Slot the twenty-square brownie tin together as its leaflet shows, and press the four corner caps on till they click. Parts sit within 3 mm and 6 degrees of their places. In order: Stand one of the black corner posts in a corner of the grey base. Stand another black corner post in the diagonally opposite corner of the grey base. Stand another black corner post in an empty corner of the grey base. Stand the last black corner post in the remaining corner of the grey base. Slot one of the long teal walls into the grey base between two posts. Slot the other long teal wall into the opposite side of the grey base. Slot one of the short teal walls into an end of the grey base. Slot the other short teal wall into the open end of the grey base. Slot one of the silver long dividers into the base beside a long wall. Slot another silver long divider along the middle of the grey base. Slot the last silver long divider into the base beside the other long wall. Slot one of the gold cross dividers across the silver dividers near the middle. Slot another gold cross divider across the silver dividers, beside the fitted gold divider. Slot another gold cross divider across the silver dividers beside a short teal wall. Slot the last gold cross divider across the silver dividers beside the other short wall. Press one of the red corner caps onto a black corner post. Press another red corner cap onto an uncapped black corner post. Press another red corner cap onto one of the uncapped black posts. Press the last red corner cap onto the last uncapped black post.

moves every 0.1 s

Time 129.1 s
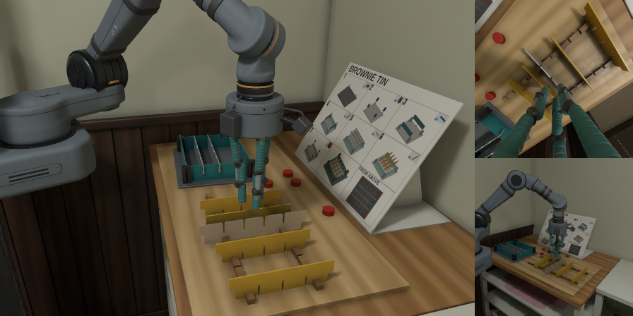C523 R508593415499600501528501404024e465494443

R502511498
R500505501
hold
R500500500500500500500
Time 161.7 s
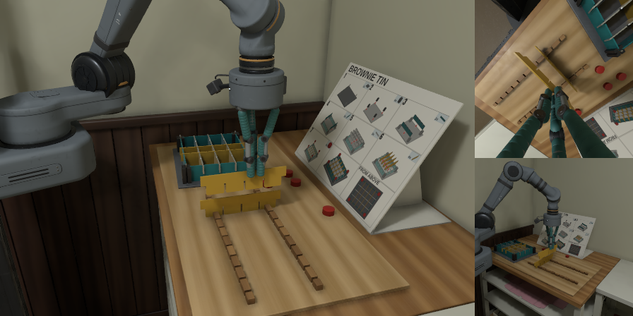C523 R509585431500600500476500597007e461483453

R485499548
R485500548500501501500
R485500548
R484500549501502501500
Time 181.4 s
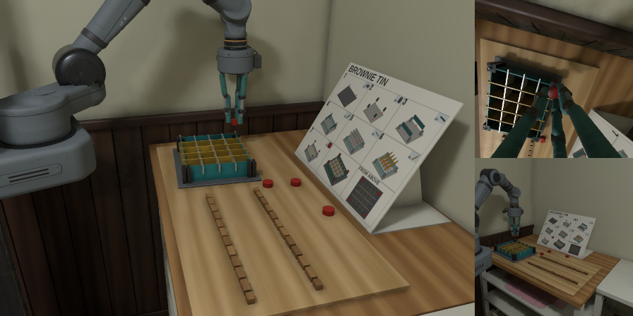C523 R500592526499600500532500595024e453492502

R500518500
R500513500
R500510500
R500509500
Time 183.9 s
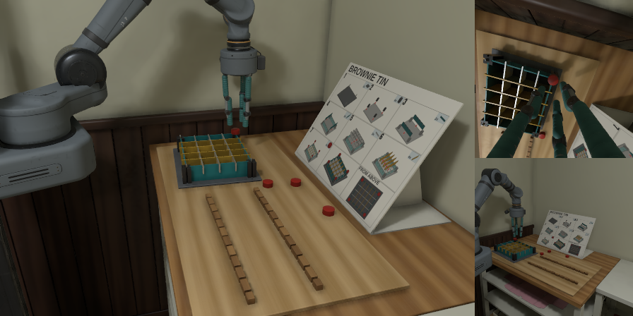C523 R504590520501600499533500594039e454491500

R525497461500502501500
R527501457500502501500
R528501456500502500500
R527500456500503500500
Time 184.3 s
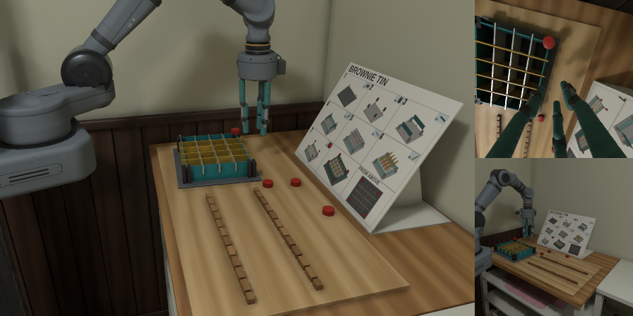C523 R516590501500600500536500593042e462492490

R527500457500503500500
R528500457500502500500e519509478
R528500457500502500500e520509477
R527500458500502500500
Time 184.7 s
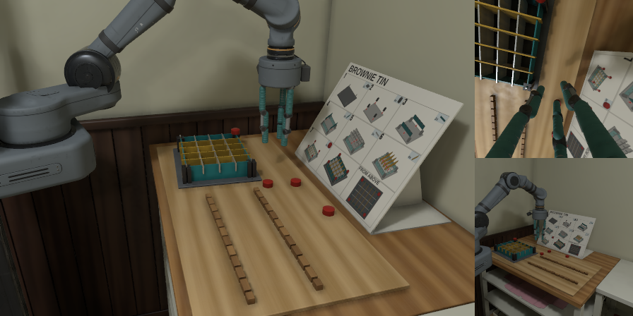C523 R527590482499600500540500592042e471495479

R527501458500502499500
R524506463500502499500
R518511471500502500500
R511522484
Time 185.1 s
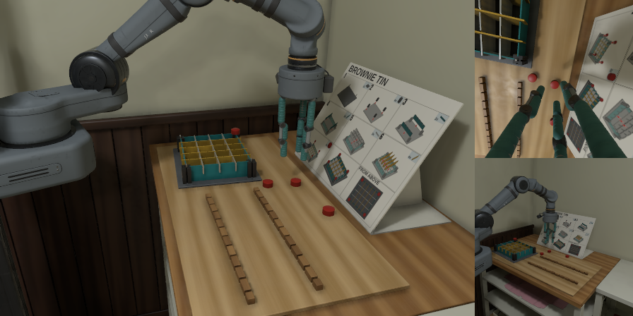C523 R537593467499600500542500591042e481499469

R504531494
R500527500
R500517501
R500508500
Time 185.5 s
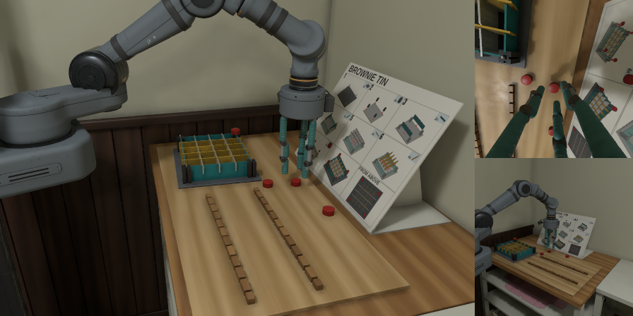C523 R537603467499600500542500591042e484504469

hold
hold
hold
hold
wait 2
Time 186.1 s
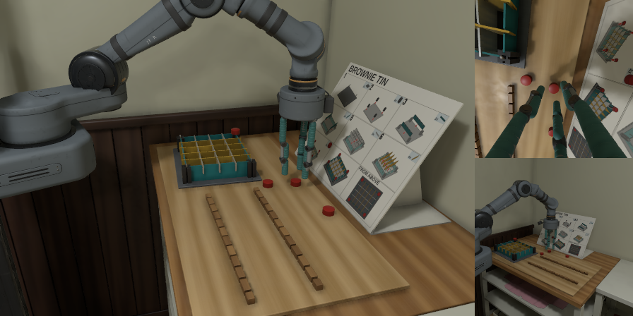C523 R537604467499600500542500591042e484505469

R500506500
R500512500
R500514500
R500512500500500499476
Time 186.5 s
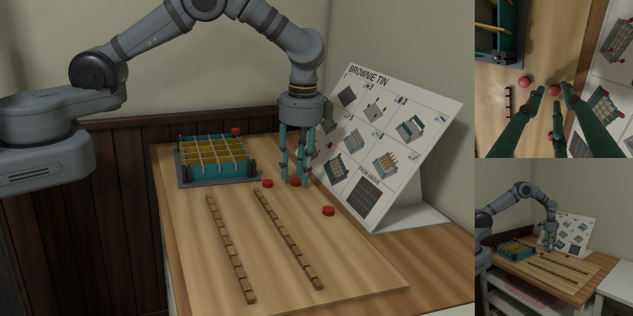C523 R537607467499600500542500591042e485507469

R500508500
R500503500500500500500
R500501500
hold
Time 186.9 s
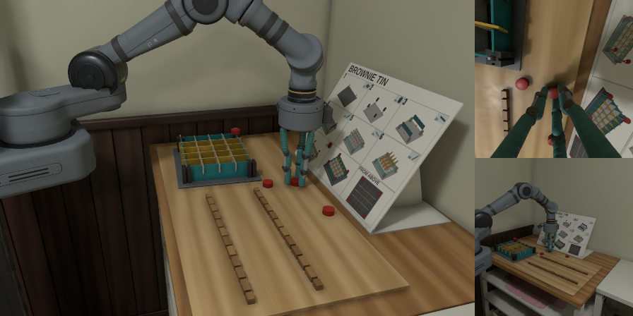C523 R537610467499600500542500591025e486507469

hold
R500494499500500500490
R500487500500500500490
R500476500
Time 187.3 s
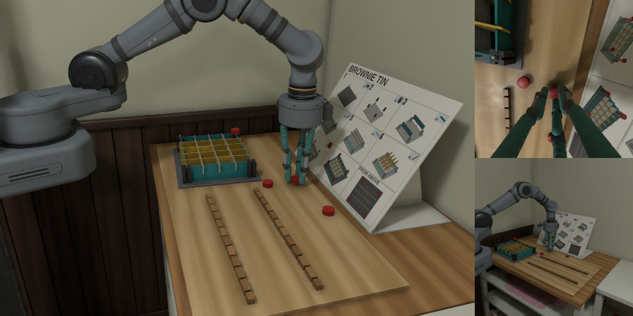C523 R537607467500600500542500591025e485506469

R500466500
R500457500
R498454501
R489463503500499501500
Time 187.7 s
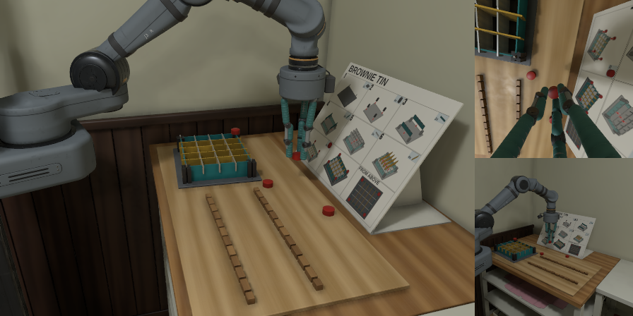C523 R537590467500600500542500591024e480498468

R477477507500497501500
R463490513500496501500
R454497516500495501500
R453500516499495501500
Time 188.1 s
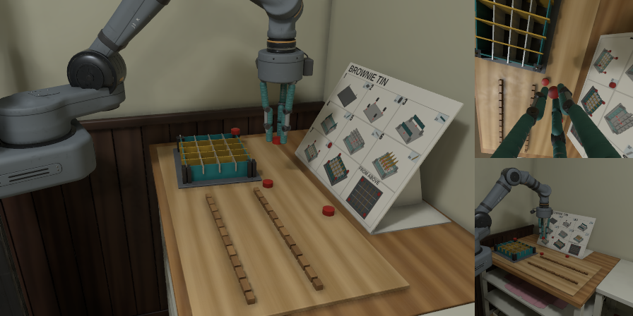C523 R523583472500600501537499593024e467488472

R459502514499495501500
R473506508
R487509504
R496507501
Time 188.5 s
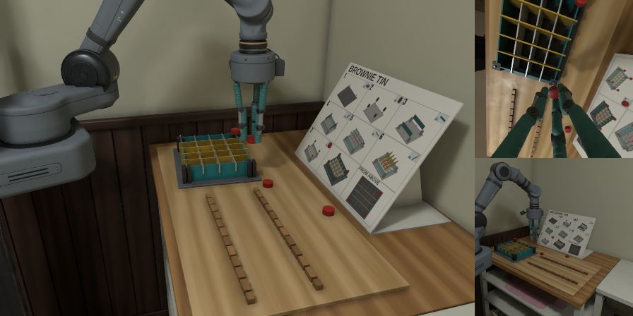C523 R510585476500600500533500594024e457484476

hold
R500500500
hold
hold
hold
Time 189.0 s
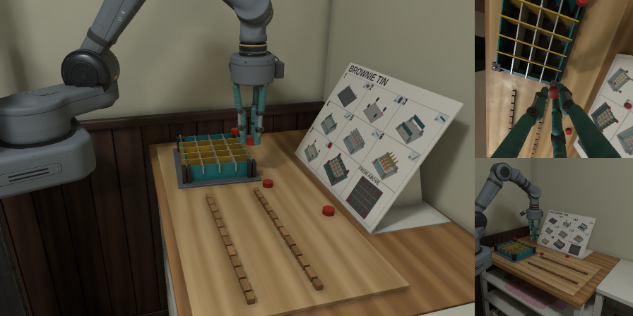C523 R510586476499600500533500594024e458485476

hold
R500507500e501506502
R501514500
R501520501499499500500
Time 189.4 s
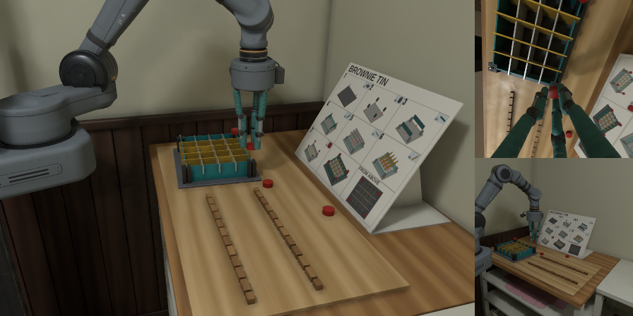C523 R510589476499600500533500594024e459487476

R501522500
R500519500
R500513500
R500510500
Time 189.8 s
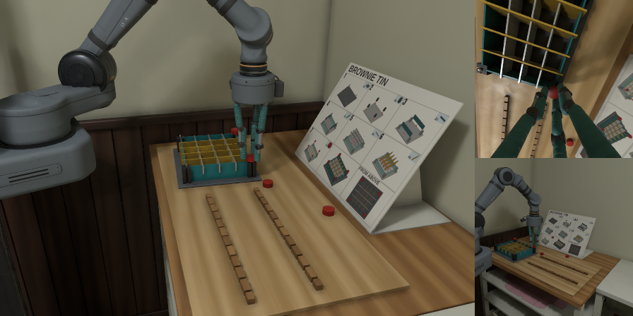C523 R510598476499600499532501595024e462490477

R501509500
hold
hold
R501503501
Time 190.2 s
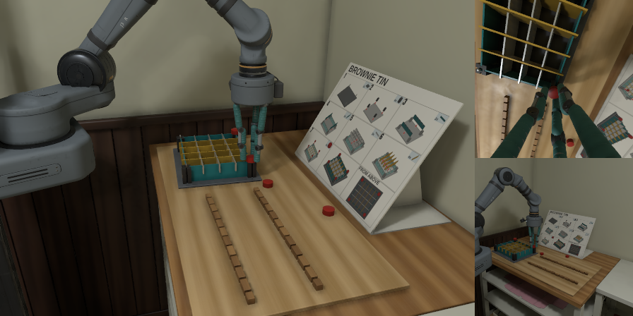C523 R510598476499600499532501595024e462490477

R501498501
hold
R501497500
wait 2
R500497500500501500513
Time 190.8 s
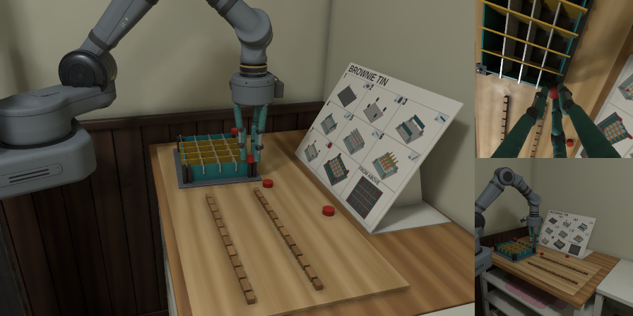C523 R510598476499600499532501595024e462490477

hold
hold
R500500500
hold
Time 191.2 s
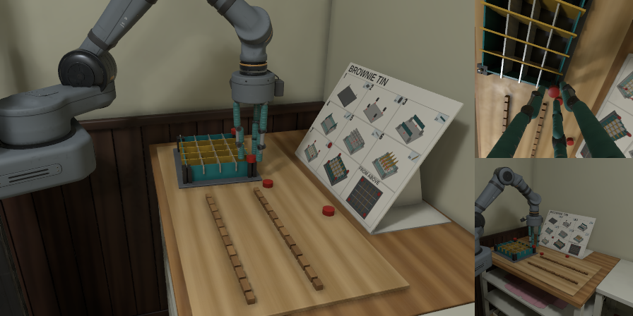C523 R510597476499600499533501594037e462489477

hold
R499497500
R500491500
R505486495500501500500
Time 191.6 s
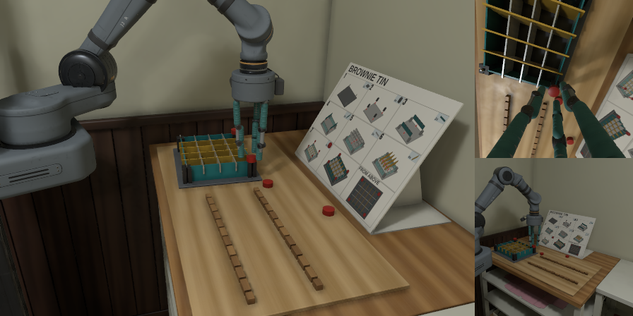C523 R510595476499600499533501594037e461489477

R512483487500503500500
R519489481501506500504
R523501477501507500500
R519516481501506500500
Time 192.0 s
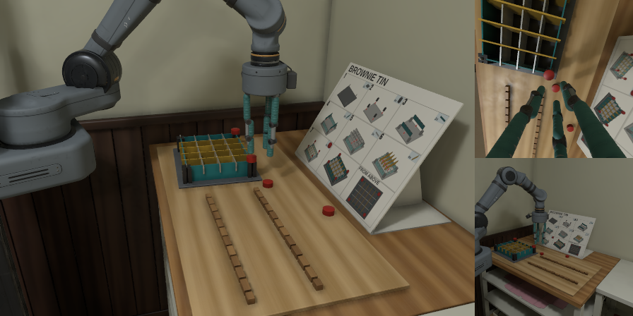C523 R517591468499600500540501592042e466490472

R510529490
R503531497
R500523500
R500513500
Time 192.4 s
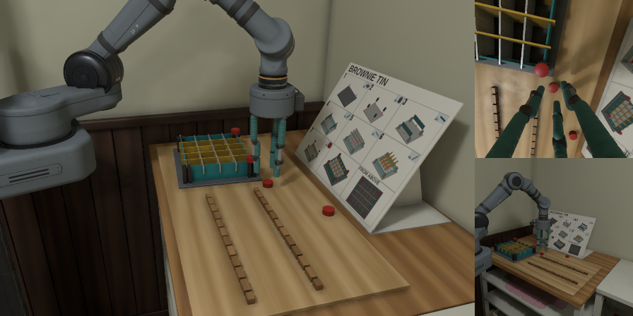C523 R520603466499600500542500591042e472495470

hold
hold
hold
hold
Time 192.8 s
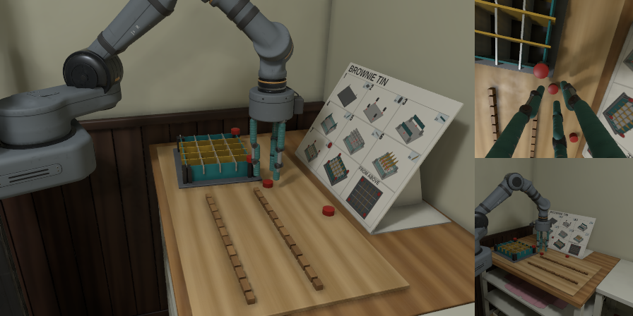C523 R520604466499600500542500591042e472496470

hold
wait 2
R500506499
R499511498
R499514499
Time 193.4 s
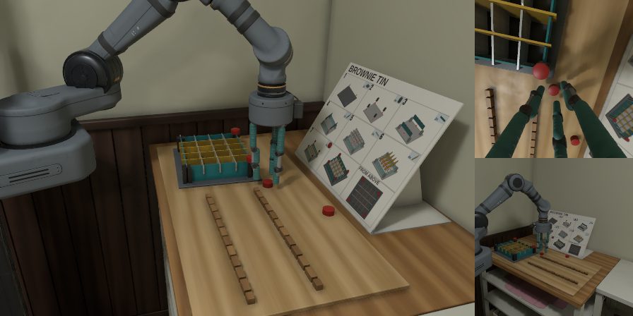C523 R520607465499600500542500591042e473497470

R500513500500500500476
R500508500
R500503500
hold
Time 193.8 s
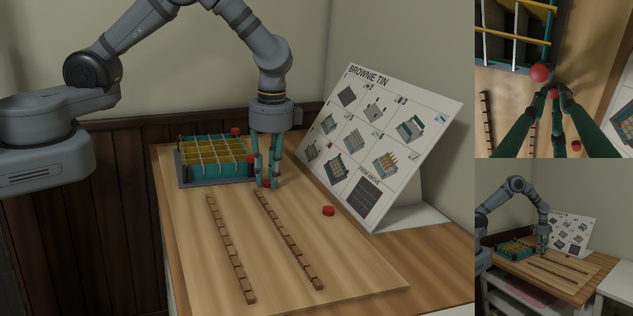C523 R520610465499600500542500591025e475499470

hold
R500500500
hold
R500500500500500500492
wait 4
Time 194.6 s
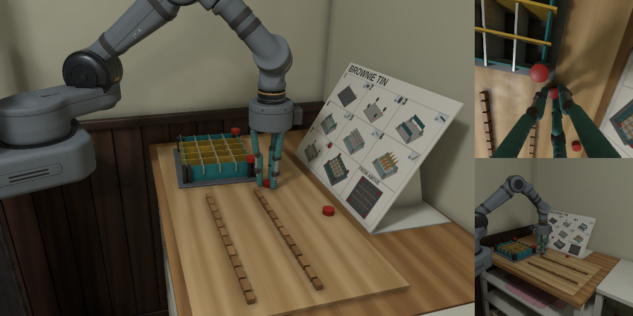C523 R520610465499600500542500591024e475499470

R500494500500500500490
R500487500
R500477500
R500468500
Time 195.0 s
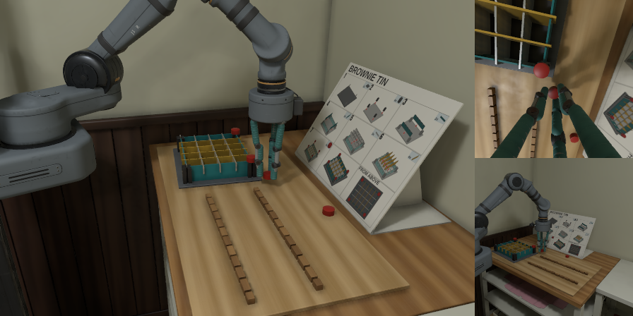C523 R520602465500600500542500591024e472496470

R500459499
R498455499
R489462501
R478474501500499501500
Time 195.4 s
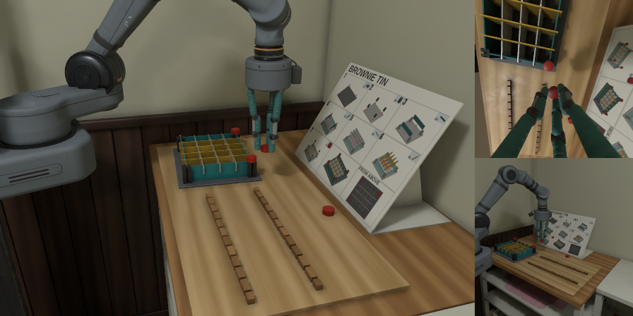C523 R517585465500600500542500591024e464487470

R465488502500498501500
R454497503500497501500
R448500503499497501500
R447500503499497501500
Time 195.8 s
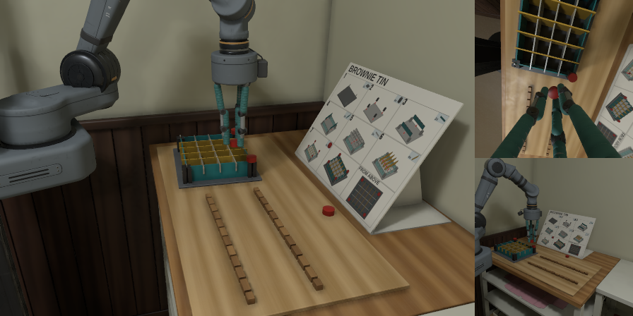C523 R497583467501600500538499592024e448480472

R447500503500497501500
R449500502500497502500
R452501502499497502500
R458503502499497502500
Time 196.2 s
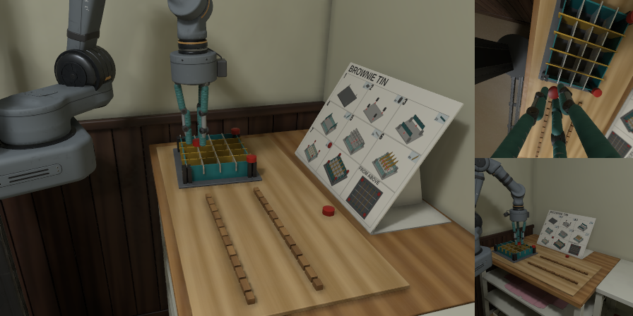C523 R475583468500600500534500594024e430475475

R472507502
R487509501500499501500
R496507500
hold
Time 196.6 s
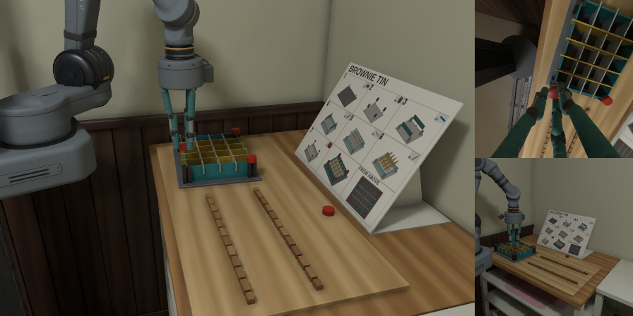C523 R470586468499600500532500595024e425474476

hold
hold
hold
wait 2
R501507500
